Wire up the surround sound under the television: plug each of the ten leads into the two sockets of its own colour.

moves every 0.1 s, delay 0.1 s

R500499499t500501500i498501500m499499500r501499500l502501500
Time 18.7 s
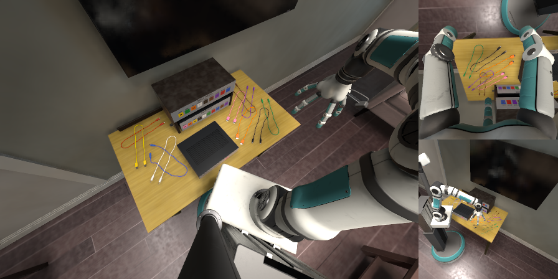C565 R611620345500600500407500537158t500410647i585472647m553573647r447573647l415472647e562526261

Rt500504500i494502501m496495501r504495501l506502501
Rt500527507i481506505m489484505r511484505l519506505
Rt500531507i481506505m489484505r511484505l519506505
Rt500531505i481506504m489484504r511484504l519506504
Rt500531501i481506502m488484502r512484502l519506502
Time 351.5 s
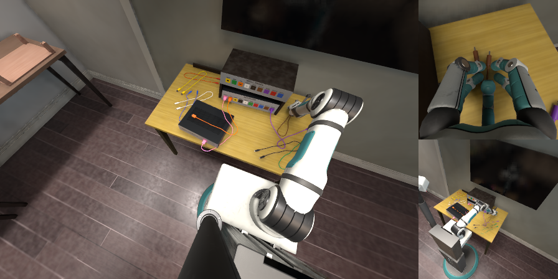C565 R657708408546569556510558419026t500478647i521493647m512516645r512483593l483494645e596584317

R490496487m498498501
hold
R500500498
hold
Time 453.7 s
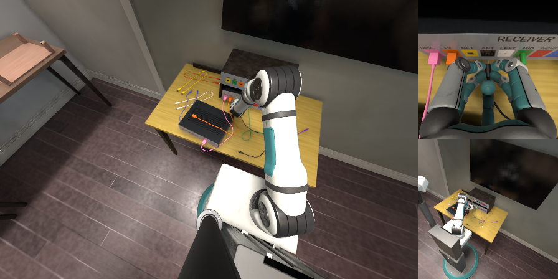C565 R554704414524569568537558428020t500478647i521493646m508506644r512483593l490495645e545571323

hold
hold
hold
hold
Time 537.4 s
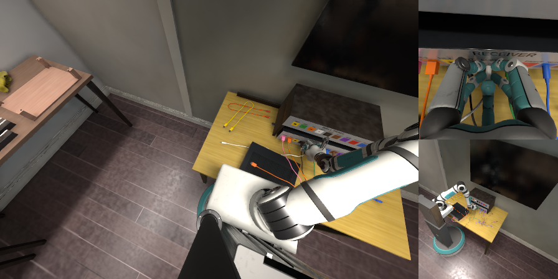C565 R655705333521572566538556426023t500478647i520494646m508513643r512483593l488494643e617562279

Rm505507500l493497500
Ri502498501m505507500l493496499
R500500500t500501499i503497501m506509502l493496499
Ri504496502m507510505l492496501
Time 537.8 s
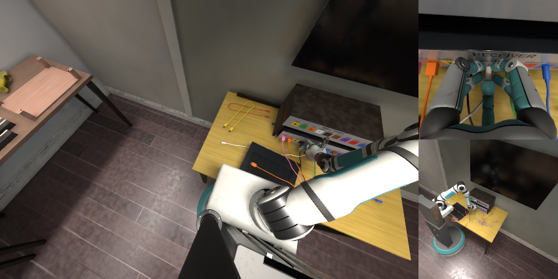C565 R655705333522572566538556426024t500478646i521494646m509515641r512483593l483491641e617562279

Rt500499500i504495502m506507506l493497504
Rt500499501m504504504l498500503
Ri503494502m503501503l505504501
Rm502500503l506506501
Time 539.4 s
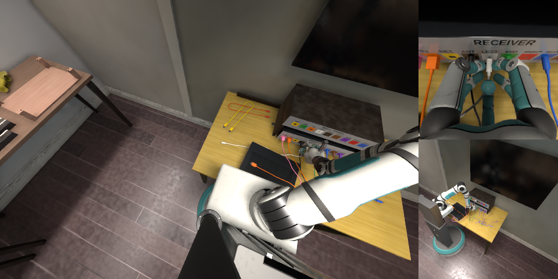C565 R653706329525570567536558427024t500478647i522493647m509513644r512483593l485493645e619563277

Ri499500500
Rm495493500l507504500
Rm491488493l513506493
Rm491487491l514506492
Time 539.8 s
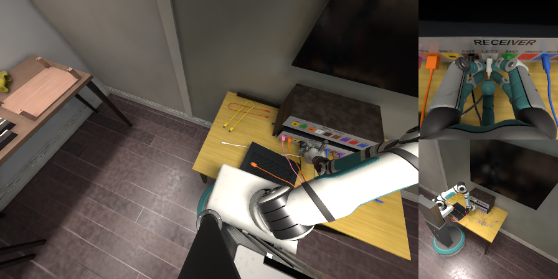C565 R653706329525570567536558427020t500478647i521494647m506508645r512483593l490496645e619563277

Rm491487490l515505490
Rm490488489l515506489
Rm489489489l514508489
hold
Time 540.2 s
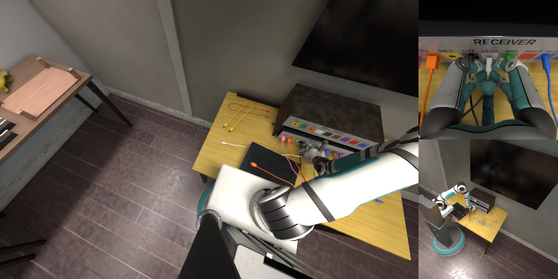C565 R653706329525570567536558427018t500478647i521494647m506505643r512483593l493495643e619563277

hold
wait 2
R501498501
R503498502
R503498504
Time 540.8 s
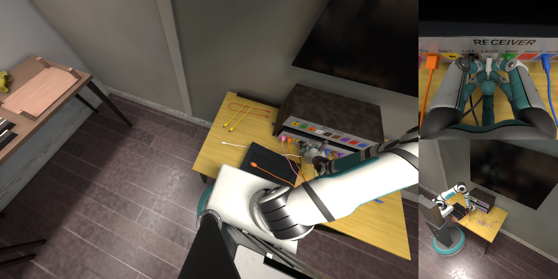C565 R654706329525570567536558427018t500478647i521494647m506506643r512483593l493496643e619563278

R503498507
R504497510
R505496511
R505496512
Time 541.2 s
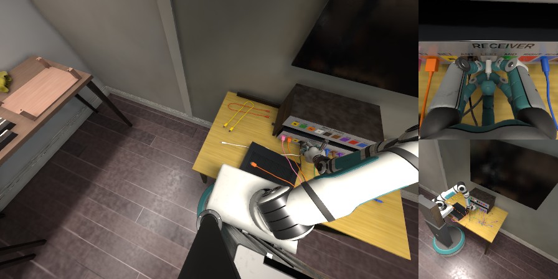C565 R654705331525570567536558426019t500478647i521494647m504509643r512483593l491499643e618562279

R505496512
R504496509
hold
hold
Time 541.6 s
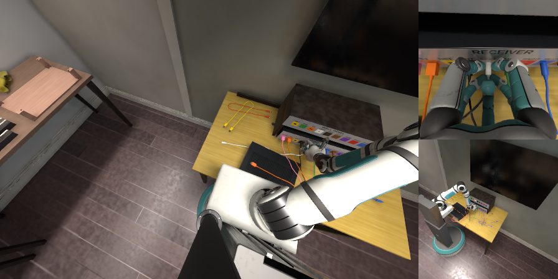C565 R655705332525570567536557426021t500478647i521494647m502512644r512483593l489502643e617562279

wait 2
R501498503
R500499499
R499501497
R499501496
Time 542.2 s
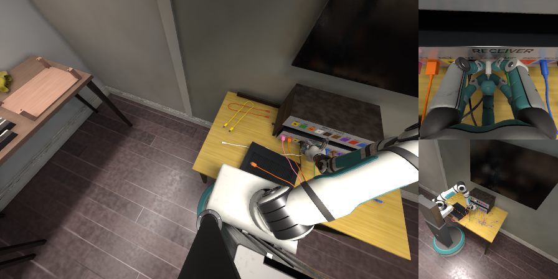C565 R655705331525570567536558427020t500478647i521494647m504510643r512483593l490499643e618562278

R499500497
R499499499
hold
hold
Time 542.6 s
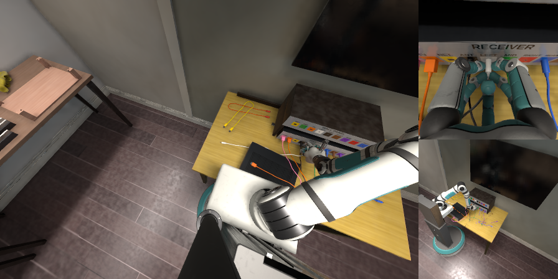C565 R654706330525570567536558427019t500478647i521494647m506507643r512483593l492497643e618563278

Rm505506500l492498500
hold
Rm505507500
Rm505507501l492497501
Rm503505503l494498503
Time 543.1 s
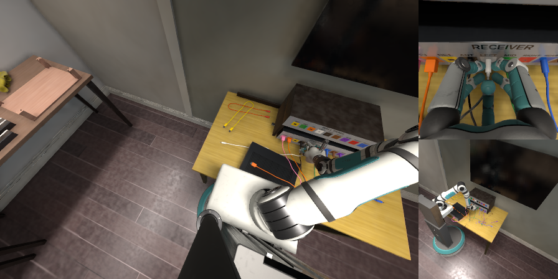C565 R654705330525570567536558427024t500478647i521494647m510513643r512483593l485495643e618563278

Rm501503503l497499503
Rm500501503l500500503
Rl500500502
hold
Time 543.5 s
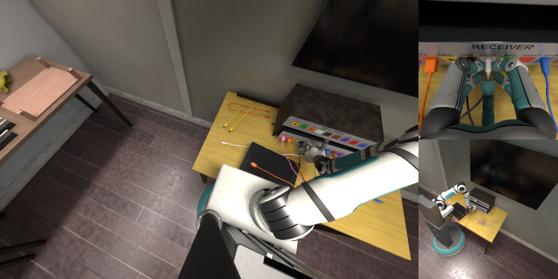C565 R654705330525570567536558427025t500478647i521494647m511514646r512483593l483494646e618563278

Rm500501501l499500501
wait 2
R493486494500497500500
R485474490500494500500
R471473496499486498500
R459480507498477497500
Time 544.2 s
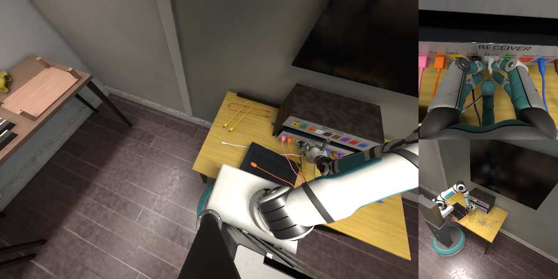C565 R650699328521570569542557429025t500478647i521494647m511515646r512483593l483494646e613555274

R453486514498472498500
R452490517498471498500
R452491519499472498500
R452491520499472499500
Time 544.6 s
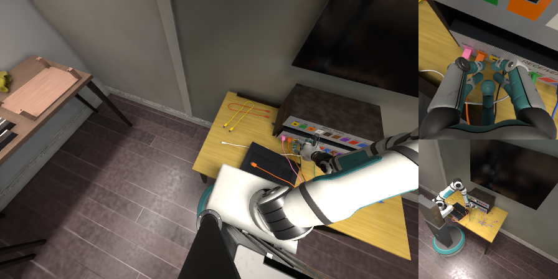C565 R629693334495572570569553450025t500478647i521493647m511515646r512483593l483494646e607550277

R451491520499472500500
R452491520500473500500
R452492520500473499500
R452492520499473499500
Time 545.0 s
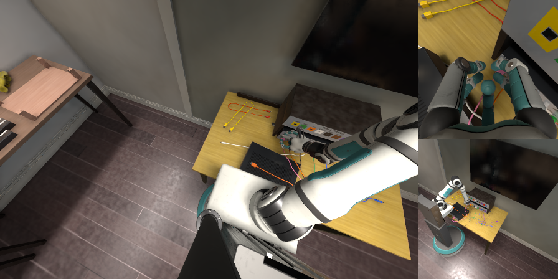C565 R608689343469573561584551481025t500478647i521493647m511515646r512483593l483494646e599548284

R451492520498473499500
R452493520499473498500
R451495520499472498500
R451496520498471499500
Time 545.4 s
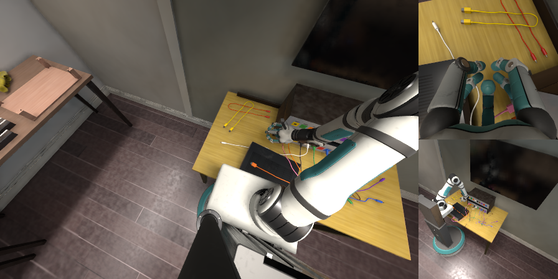C565 R586687351450575543586548516025t500478647i521493647m511515646r512483593l483494646e589547293

R452498519498471500500
R453501519498470501500
R455504520498470502500
R458506522498470503500
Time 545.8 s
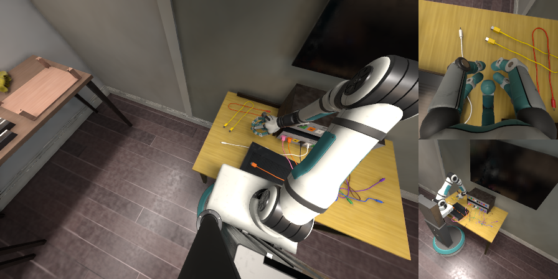C565 R564687359437577514571549550025t500478647i521493647m511515646r512483593l483494646e580553305

R461509523497470504500
R464512523497471504500
R467518522498472505500
R470524519498473505500
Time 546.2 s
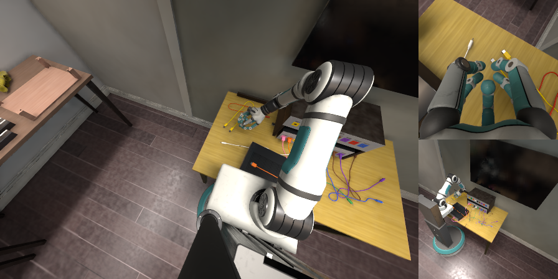C565 R547692369434573481540555573025t500478647i521493647m511515646r512483593l483494646e572569320

R479528512499481503500
R489527506500490502500
R497515501
R500504499
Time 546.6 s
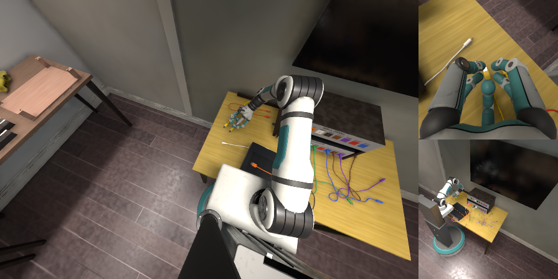C565 R540703373438569463518558579025t500478647i521493647m511515646r512483593l483494646e567584328

hold
R500499499500500500500
hold
hold
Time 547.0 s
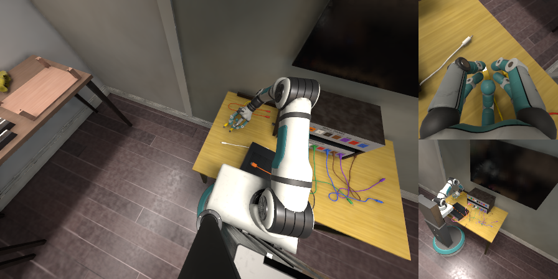C565 R540704373438569463518558579025t500478647i521493647m511515646r512483593l483494646e567585328

hold
hold
hold
R502498499
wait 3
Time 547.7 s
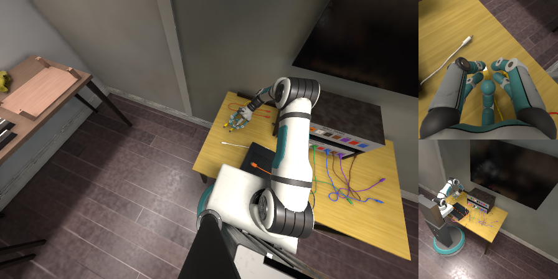C565 R540704373438569463518558579025t500478647i521493647m511515646r512483593l483494646e567584328

R502514499500501500500
R503526498500502500500
R502523498500502500500
R501512499
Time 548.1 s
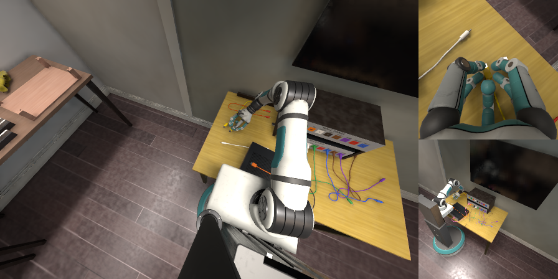C565 R540712373437569464520559579025t500478647i521493647m511515646r512483593l483494646e568590329

R501506499
R501503498
R501501499
hold
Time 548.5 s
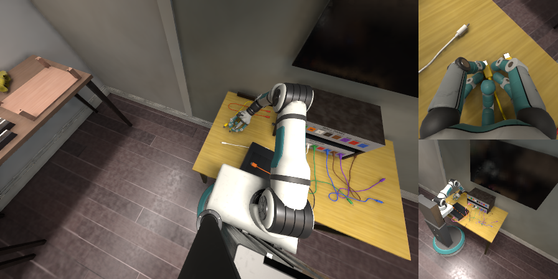C565 R541714373437570465520558579025t500478647i521493647m511515646r512483593l483494646e569592330

R500499499
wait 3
Rm492490495l512504495
Rm491487492l515505492
Rm491487491l515505491
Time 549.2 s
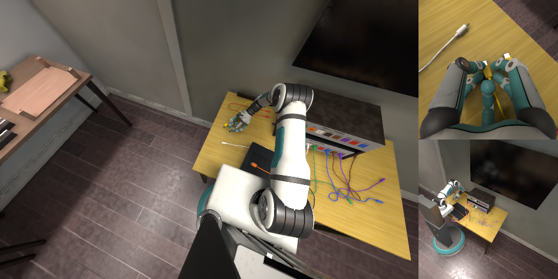C565 R541714373437570465520558579023t500478647i521493647m509512645r512483593l486495645e569592330

Rm490487490l515507490
Rm489489490
Rm488490491
Rl513508491
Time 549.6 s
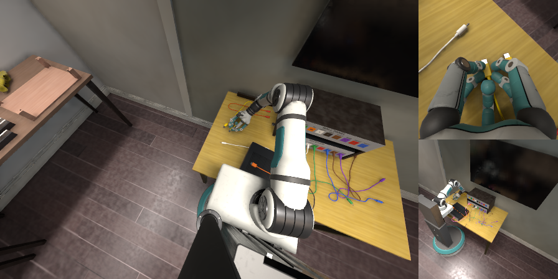C565 R541714373437570465520558579022t500478647i521493647m510509644r512483593l488493644e569592330

hold
hold
Rm502503499l496499499
Rm505507500l492498500
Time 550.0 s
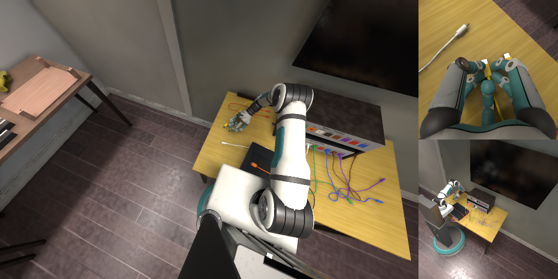C565 R541714373437570465520558579022t500478647i521493647m510509644r512483593l488493644e569592330

hold
Rm505507499l492498499
Rm500502501l498500501
Rm498500502l501502502
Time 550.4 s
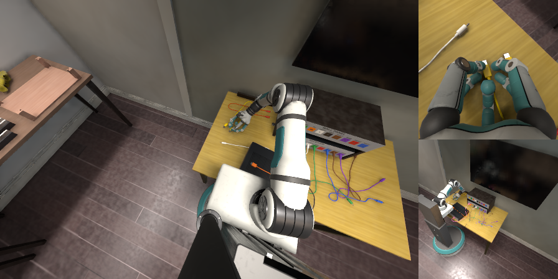C565 R541714373437570465520558579028t500478647i521493647m515517643r512483593l480491643e569592330

Rm495497501l504503501
Rm497498502l503503502
hold
hold
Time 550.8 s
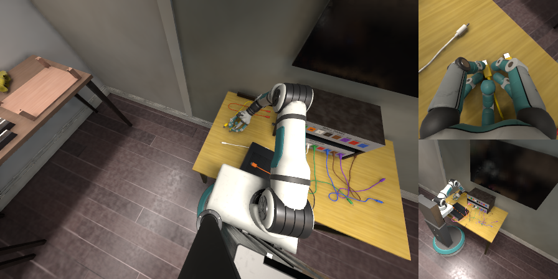C565 R541714373437570465520558579025t500478647i521493647m511515646r512483593l483494646e569592330

hold
R500496499501495498500
R499493499502490497500
R498492499503488496500
R499493498503489496500
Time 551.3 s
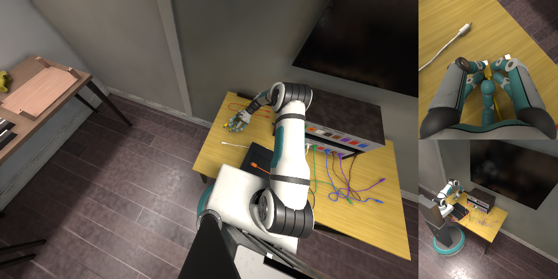C565 R540712373443572460514556582025t500478647i521493647m511515646r512483593l483494647e566590330

R500499499502493498500
R500505499
R500506499
R500503499
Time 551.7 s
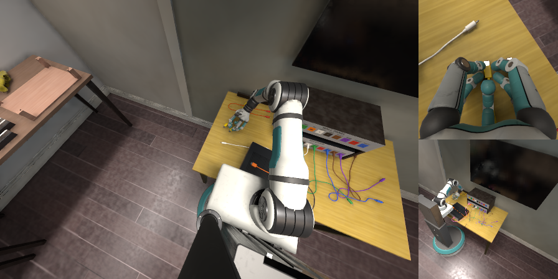C565 R540713372449574457508554584025t500478647i521493647m511515646r512483593l483494647e564591330

hold
hold
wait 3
Rt500498500i502499500m492490495l513504495
Rm490487491l516505491
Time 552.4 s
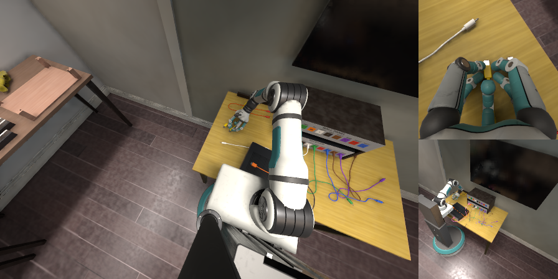C565 R540714372449574457508554584025t500478647i521493647m511514646r512483593l483494647e564592331

Rm490487491l515505490
Rm489488490l515507490
hold
Rl513508492
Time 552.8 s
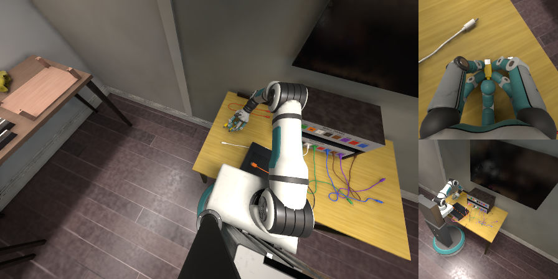C565 R540714372449574457509554584023t500476647i523493647m510509644r512483593l489494644e564592331

hold
hold
hold
R501484499
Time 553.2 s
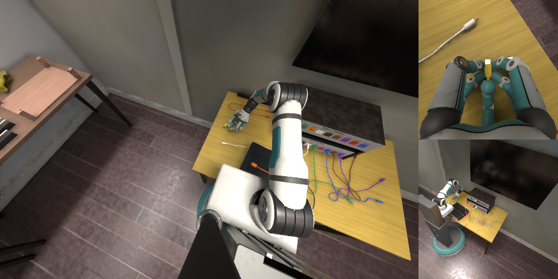C565 R540714372449574457509554584023t500476647i523493647m510509644r512483593l489493645e564592331

R501468499500501501500
R502457501501504502500
R504453503501508505500
R505451505501512507500
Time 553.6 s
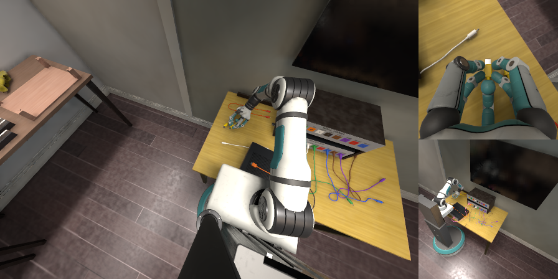C565 R541700373445574460511553584023t500476647i523493647m510509644r512483593l489493645e566579326

R506452505502515509500
R507453506503516510500
R508453507503517511500
R507453507504517511500
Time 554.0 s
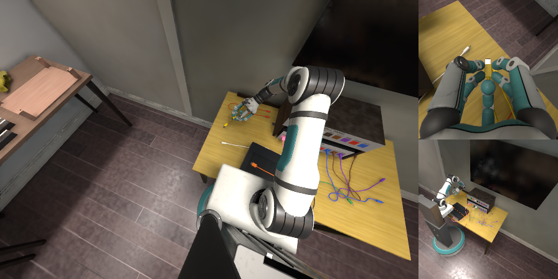C565 R543679377429566477523553582023t500476647i523493647m510509644r512483593l489493645e571565318

R507454506504517511500
R507455506504516511500
R506455506504515511500
R506456505504515510500
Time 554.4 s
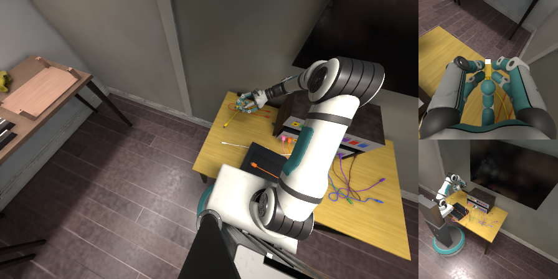C565 R545659381416554501535552578023t500476647i523493647m510509644r512483593l489493645e575554308

R505456505505515510500
R505456505505515510500
R505457505504515510500
R506458505504515510500
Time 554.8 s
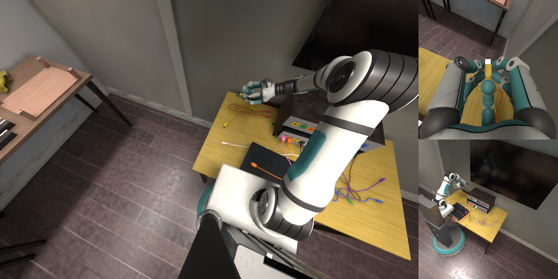C565 R547639385412541524544553572023t500476647i523493647m510509644r512483593l489493645e574544297

R506458505505515510500
R505458505505515510500
R505458505505515510500
R506458505505514510500
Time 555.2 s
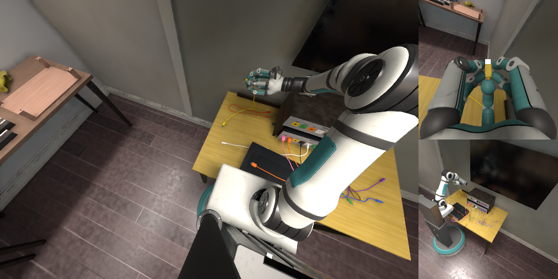C565 R549621388415526546552556565023t500476647i523493647m510509644r512483593l489493645e571537287

R506458505505514510500
R505458505505514510500
R504458505505514510500
R505458504505513510500
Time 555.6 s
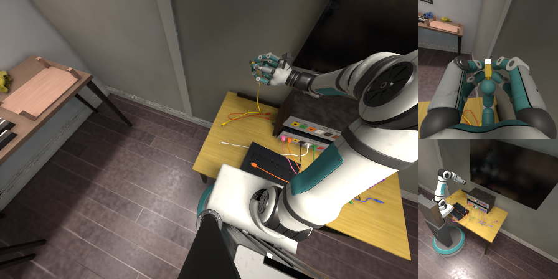C565 R552602392425510565557560557023t500476647i523493647m509509644r512483593l489493645e567531277

R505458504504513510500
R506458504504513510500
R506458504505513510500
R506459504505512510500
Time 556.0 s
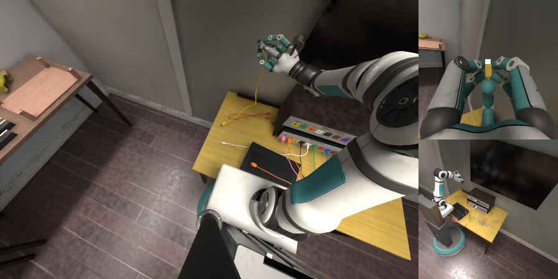C565 R554584395439495579558565549023t500476647i523493647m509509644r512483593l489493645e562527267

R507458504504512510500
R508458503504512510500
R507458502504511510500
R507457502503510510500
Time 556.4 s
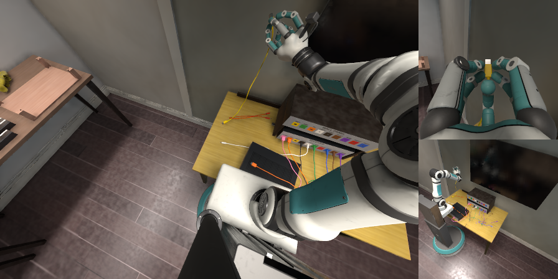C565 R558566397455482588556571543023t500476647i523493647m509509644r512483593l489493645e557525258

R506457502503508510500
R506458500502507508500
R505459499502505506500
R503463498501503504500
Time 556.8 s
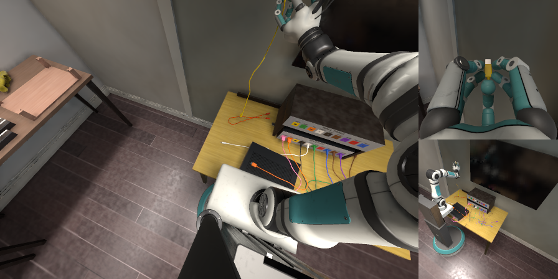C565 R560547399468474591551577539023t500476647i523493647m509509644r512483593l489493645e555525250

R502472498500502502500
R501484497501501501500
R501495498
hold
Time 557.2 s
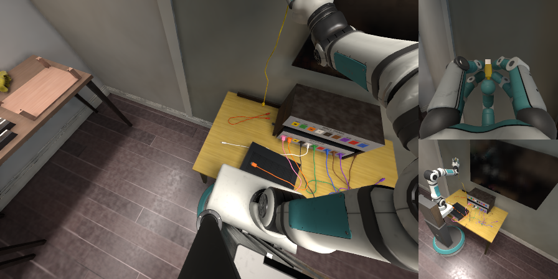C565 R561537398471472592549578539023t500476647i523493647m509509644r512483593l489493645e554524247

hold
hold
hold
hold
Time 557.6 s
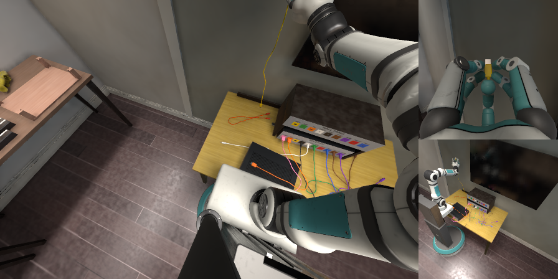C565 R561538399471472592550578539023t500476647i523493647m509509644r512483593l489493645e554524247

hold
hold
hold
hold
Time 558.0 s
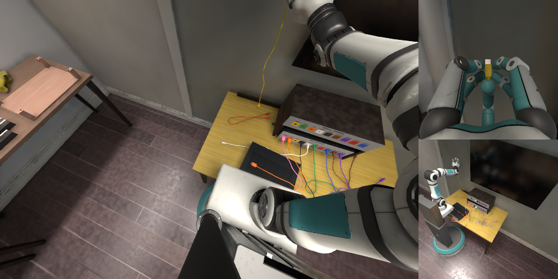C565 R561538399471472592550578539023t500476647i523493647m509509644r512483593l489493645e554524247

hold
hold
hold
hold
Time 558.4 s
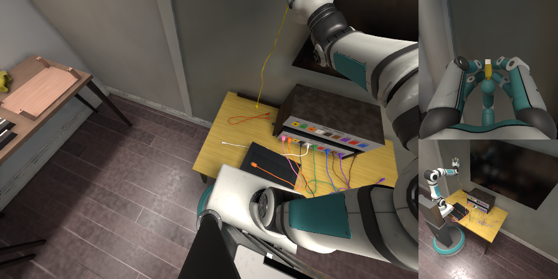C565 R561538399471472592550578539023t500476647i523493647m509509644r512483593l489493645e554524247

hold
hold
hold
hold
